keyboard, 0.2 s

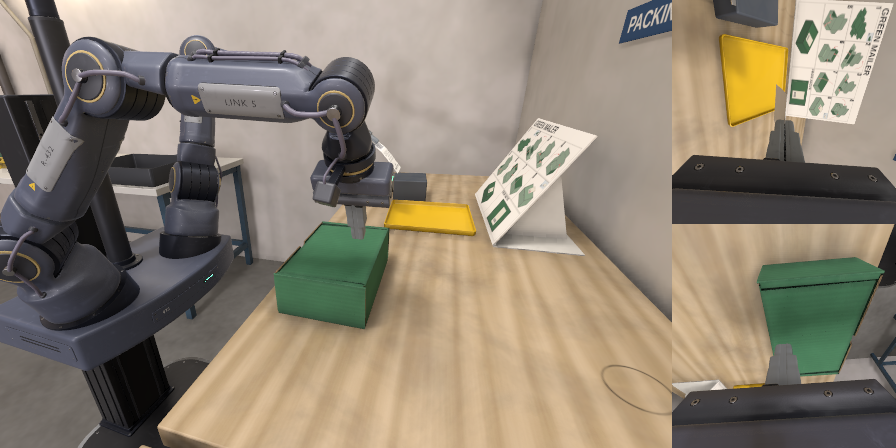R 32 213 483, 11 93 35, -96 0 29, 0. L 103 134 926, 77 60 -23, 58 -80 -17, 0. Base. Camera 359, -1 38 92, 100 2 0

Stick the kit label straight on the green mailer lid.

L> a12 r2 s42 e1 j2
